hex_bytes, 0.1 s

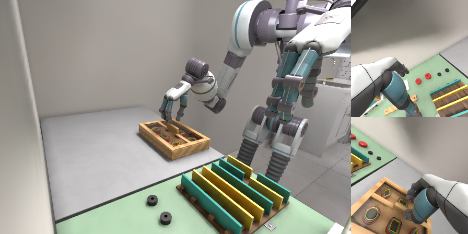R 13 301 819, -4 100 -2, -82 -4 -57, 30, tips 21 33 153, 34 83 155, 9 84 154. L 228 83 344, 0 100 0, 78 0 63, 119, tips 22 14 152, 30 -130 154, 6 -130 154. Base. Camera 416, 2 34 94, 100 -7 0

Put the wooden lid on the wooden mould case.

7FF804724800800800BE9800800800800800800800800800800800800800800800000800800800800800800800800800800800800
